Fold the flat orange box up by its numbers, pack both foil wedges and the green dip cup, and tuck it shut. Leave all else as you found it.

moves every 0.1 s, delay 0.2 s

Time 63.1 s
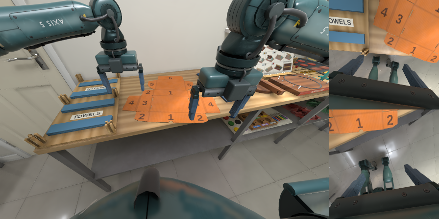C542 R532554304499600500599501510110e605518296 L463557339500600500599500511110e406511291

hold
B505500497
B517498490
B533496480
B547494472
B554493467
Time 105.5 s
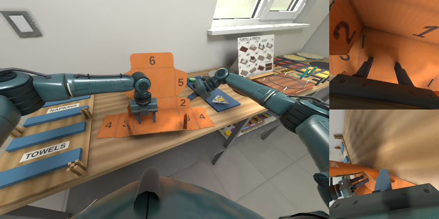C542 R527593369428569501568571519000e601555302 L476604341499600501599501512060e414534301

R463493487498500500500
R463500497
R466507505
R473511510
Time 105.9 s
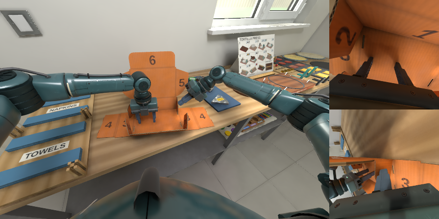C542 R514589361428570498569571515000e598554304 L477604340499600500599501512060e415534301

R485509508
R497503503
R512495495499500500500
R521490489
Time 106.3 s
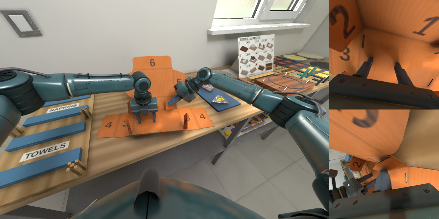C542 R504591363428570497569571515000e592555307 L477604340499600500599501512060e415534301

R517492492499500500500e516492492
R506497498
hold
hold
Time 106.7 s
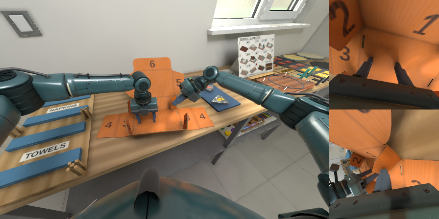C542 R511588360428570497569571514000e598553304 L477604341499600501599501512060e414534301

R505489486497500490500
R513477473495501481540
R533471476498501475540
R554477487501501472540
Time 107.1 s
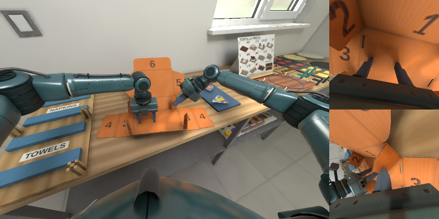C542 R512584355435576495575565513000e600547304 L477604340499600500599501512060e415534301

R564498495502500471540
R563522499502500472538e512488490
R558541503502500477500e512499490
R550546505502500483500
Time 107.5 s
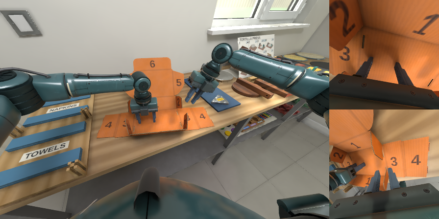C542 R534579350469595497594531512032e605537300 L477604341499600501599501512060e415534301

R530532504500500490500
R511512503
hold
R499501501
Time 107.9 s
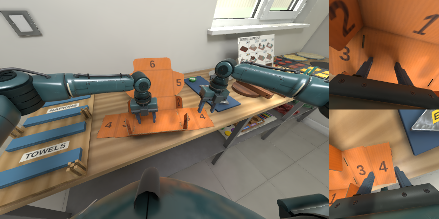C542 R550594351489599499599511512056e608540298 L477604340499600500599501512060e414534301

hold
hold
hold
R499501501
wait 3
R501512501
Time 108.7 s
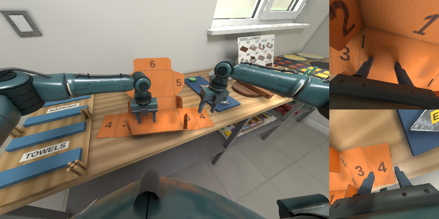C542 R550594351490599499599510512056e608540298 L477604340499600500599501512060e415534301

R501523502500499500500
R501525502
R499519502
R494511500
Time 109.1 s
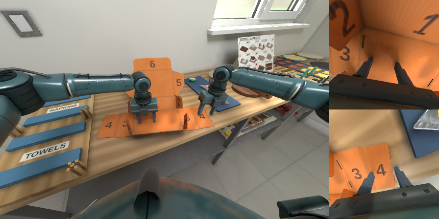C542 R550601351490599499599510513056e608543298 L477604340499600500599501512060e415534301

R490506500500500501500
R489499499499500504500
R490491499498500507500
R493480500498500511500
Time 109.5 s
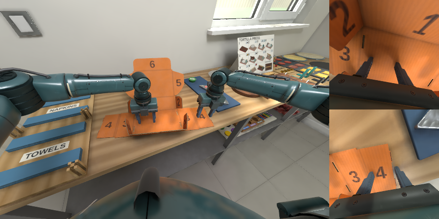C542 R549602351490599499599510513057e607543299 L477604340499600501599501512060e414534301

R489474500498499514500
R484473499498499515500e506493495
R480475498498499514500
R476479498499500512500
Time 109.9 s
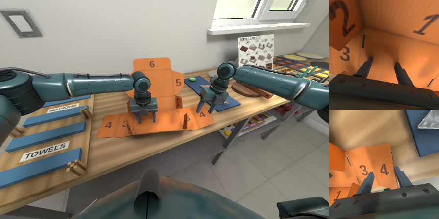C542 R547592351475597497596525512058e609541296 L476604341499600501599501512060e414534301

R481485499499500509500
R505496502
R528508505
R531523505
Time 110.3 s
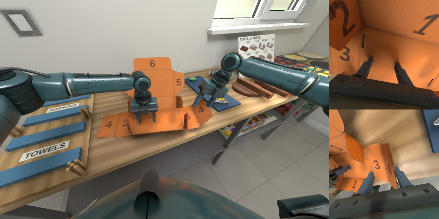C542 R542585350463593496592537512056e610540296 L477603340499600501599501512060e415534301

R520532503
R506531501499500501500
R496522500499500503500
R490511500499500504500
